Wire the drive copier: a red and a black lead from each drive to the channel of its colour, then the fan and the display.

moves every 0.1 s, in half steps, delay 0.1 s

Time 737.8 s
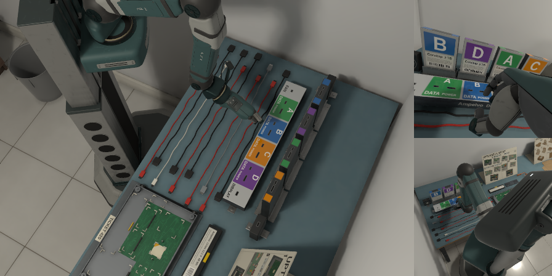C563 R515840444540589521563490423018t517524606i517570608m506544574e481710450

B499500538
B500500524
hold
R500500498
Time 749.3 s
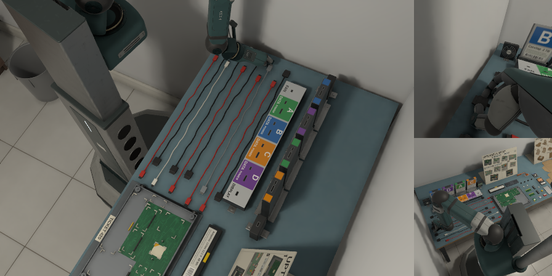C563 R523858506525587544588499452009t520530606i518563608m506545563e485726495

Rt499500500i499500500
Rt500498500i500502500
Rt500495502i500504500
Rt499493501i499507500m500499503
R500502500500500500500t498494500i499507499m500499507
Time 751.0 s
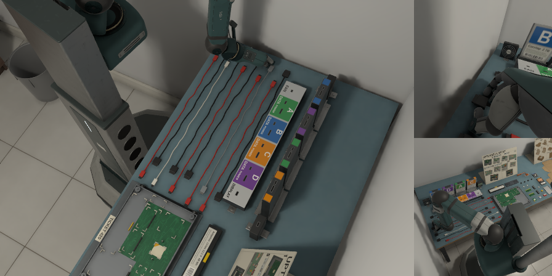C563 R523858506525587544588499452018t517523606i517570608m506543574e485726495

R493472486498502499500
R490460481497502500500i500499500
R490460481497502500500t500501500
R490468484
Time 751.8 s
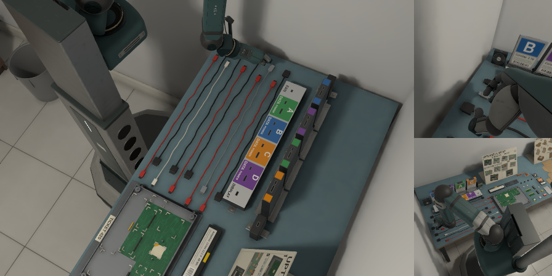C563 R520847501526587541586498450018t517523607i517570608m506543574e482715491

R500500500
R500500500500500500500
B496500504
B483500514
B468499526
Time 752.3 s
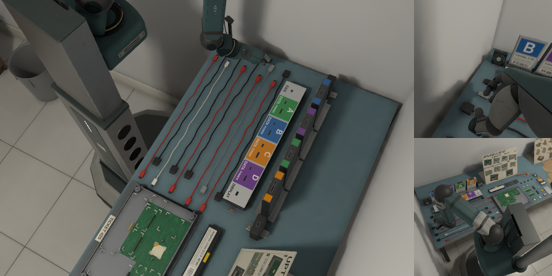C563 R519848501525588541587498450018t517524607i517570608m506543574e480715490

B457499535
B456499535
B464499528
B479500517
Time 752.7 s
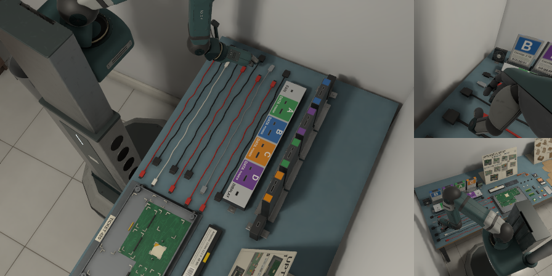C563 R505847499522587544591498459018t517524607i517570608m506543574e468715485

hold
hold
hold
hold
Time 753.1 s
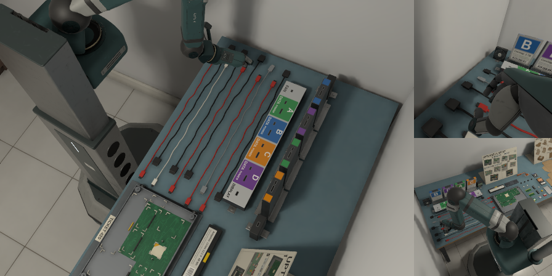C563 R503847499521587544592498461018t517524607i517570608m506543574e467715485

hold
hold
R506500500
R531502504
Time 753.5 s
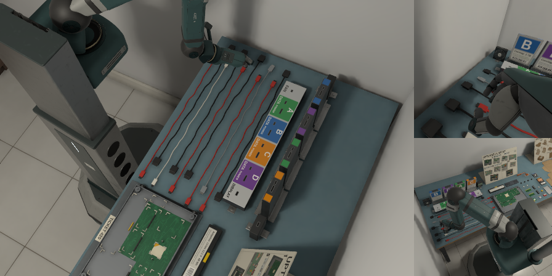C563 R503847499521587544592498460018t517524607i517570608m506543574e467715484

R558506506500500503500
R566506507498500504500
R559502505
R547498503
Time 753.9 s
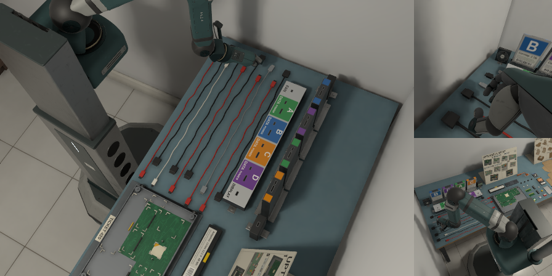C563 R515848500519588543592500460018t517524607i517570608m506543574e467716484

R537496501499500501500
R521498499
hold
hold
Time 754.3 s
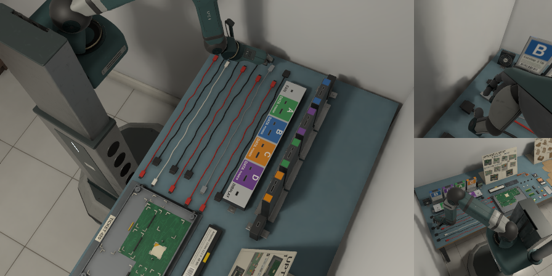C563 R521848500518588543592500461018t517524607i517570608m506543574e467717484

hold
R505526514503500497500
R512552527506500497500
R512554530
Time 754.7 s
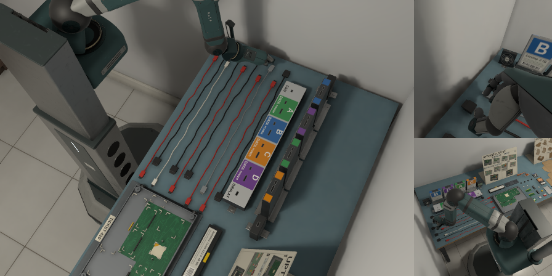C563 R522853503519587545592500461018t517524607i517570608m506543574e469722486

R508540523504498499500
R504520510
R500508503501500499500
R500506500t500504500i501495500
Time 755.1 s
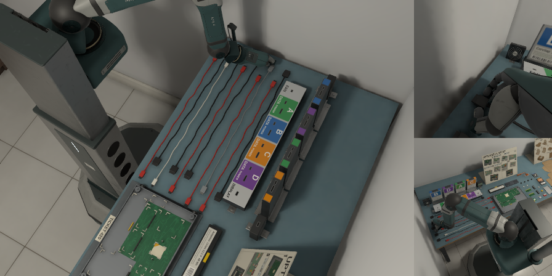C563 R523858506520586546592500461017t518524606i517569607m506543574e470728487

hold
hold
Rt499503501i500496501
Ri500496501
Rt499498500i500496500
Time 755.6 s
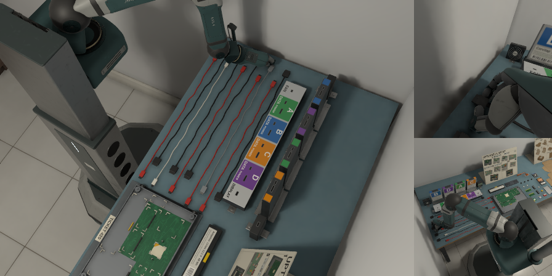C563 R523858506520586546592500461011t518527606i518564608m506543574e470728487

Rt499500499i500498499
Rt499505498i500495497m500500498
Rt500511497i501492496m500500497
Rt500511497i502491496m500500497
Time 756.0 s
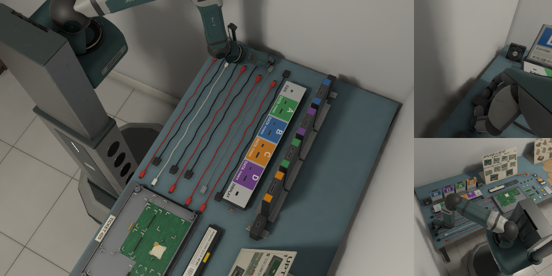C563 R523858506520586546592500461010t518528606i518562607m506543573e470728487

Rt500511496i502489495m500500497
Rt500511496m500500497
Rm500500497
Rm500500497
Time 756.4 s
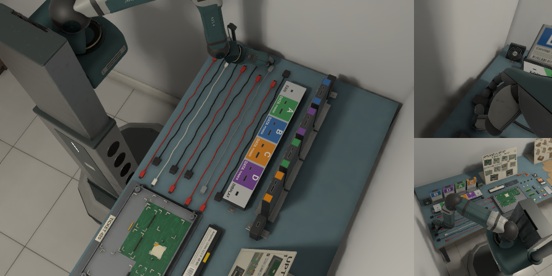C563 R523858506520586546592500461009t519529606i518563607m506544568e470728487

hold
Rm500500497
hold
Rm500500497
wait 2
R500500500m500501499
hold
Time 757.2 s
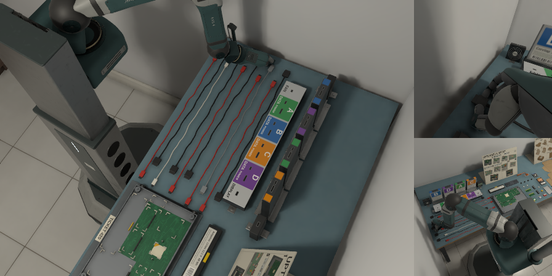C563 R523858506520586546592500461009t519529607i518563608m506544564e470728487

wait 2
R500502500t499506497i501493497
R500504500t500501500i500499500
R500506500t500498500i500502500
Rt500496500i500504500
Rt499493500i499507500m500499502
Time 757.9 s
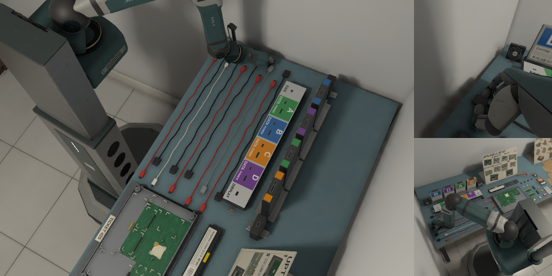C563 R523858506520586546592500461011t519528606i518564607m506545563e470728487

Rt498493500i499508500m500499506
Rt497494501i498508501m500498507
Rt497495501m500499507
Rt497498501i499503501m500500506
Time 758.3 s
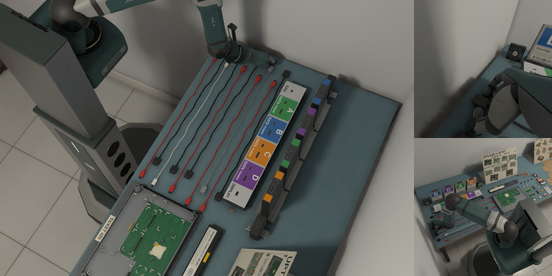C563 R524858506520586546592500461019t518523606i517571607m506543570e470728487

Rt498502500i500497500
Rt499507499i501492498m500501499
Rt500511497i502488496m500500497
hold
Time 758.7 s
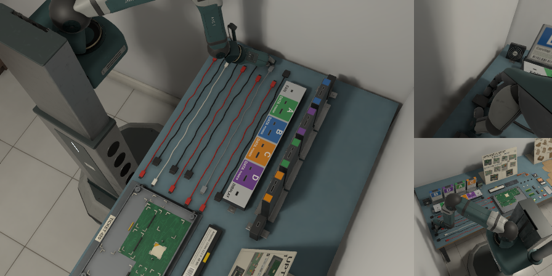C563 R523858506520586546592500461012t518527605i518565605m506543572e470728488

Rt499496501i499506502m500500502
Rt498494502i498508503m500500502
Rt498493503i498509504m500500502
Rm500501502
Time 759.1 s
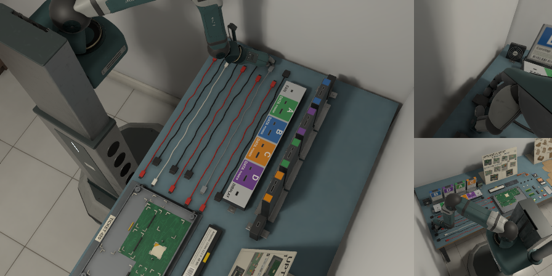C563 R524858506520586546592500461016t517525605i517569607m506543573e470728487

R496498496t498495502i499505502
R493480487499500501500
R491464478497502500500
R491460478t500501500i500498500
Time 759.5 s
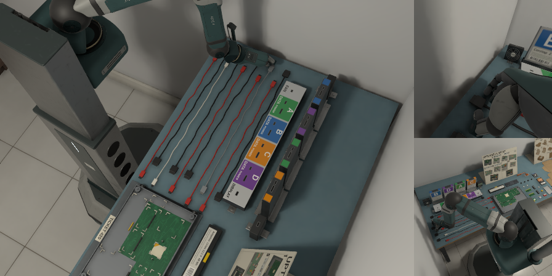C563 R522854504520587545592500460023t516521607i516574609m506544574e469724486

R492466483499502499500t501503499i500497499
R495474488
R495482491i500498499
R497490494
